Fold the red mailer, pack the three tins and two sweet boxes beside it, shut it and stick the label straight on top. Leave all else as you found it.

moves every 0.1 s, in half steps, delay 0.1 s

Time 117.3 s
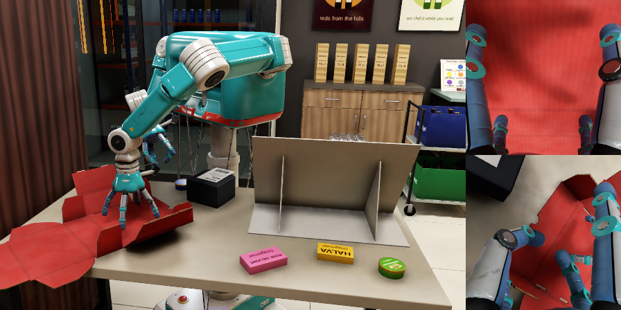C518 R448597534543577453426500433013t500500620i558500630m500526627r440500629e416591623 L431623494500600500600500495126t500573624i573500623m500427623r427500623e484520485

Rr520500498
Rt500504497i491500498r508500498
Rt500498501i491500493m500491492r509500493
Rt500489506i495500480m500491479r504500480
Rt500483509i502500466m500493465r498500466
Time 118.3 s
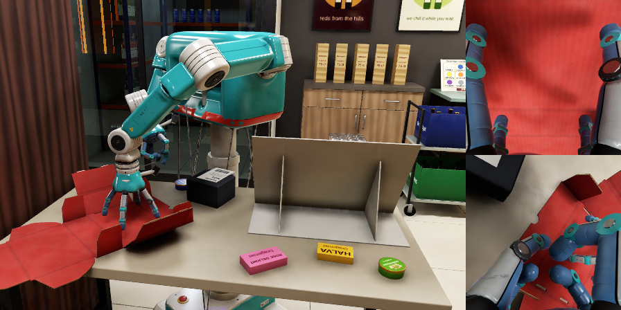C518 R448597534543577453426500433005t500501622i517500594m500519593r483500594e416591623 L431623494500600500600500495126t500573624i573500623m500427623r427500623e484520485

R501498503 L499496502
B500500503
R498498503500502500500 L496498502 B500500506
R498498503 L495498504500502500500 B500500510
R497496505 L496496507 B500500513
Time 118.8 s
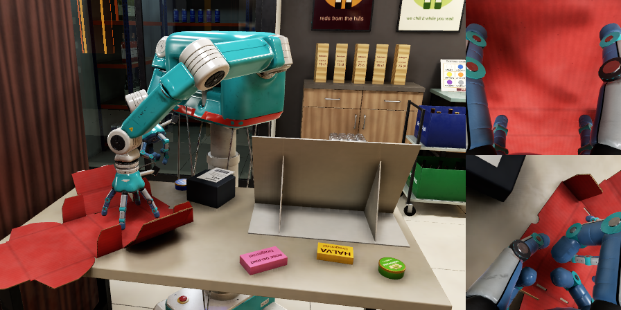C518 R448597534543577453426500433007t500500623i519500591m500520591r481500591e416592623 L431623493500600500600500496126t500573624i573500623m500427623r427500623e485520485

R497496505500502500500 L493496507500502500500 B500501515
R494498506500504500500 L489496507500504500500 B500501517
R490498508500506500500 L483498508500506500500 B500502519
R489496510499506502500 L479498511500506500500 B500503521
R488498509500506500500 L477498514500506500500 B500504521
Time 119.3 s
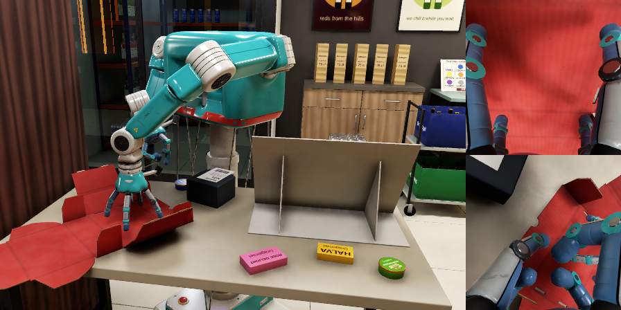C518 R449597534545577454428500431007t500500623i519500591m500520591r481500591e413592621 L434623492500600500600500498126t500573624i573500623m500427623r427500623e489522488

R485498509500508500500 L474496515500508500500 B500504522
R484498511500508500500 L472496515499508502500 B500505523
R485498512500508500500 L472496515499508502500 B500506523
R484496511500508500500 L471498517500508500500e476508520 B500507523
R481498512500508500500 L471498517500508500500 B499508521
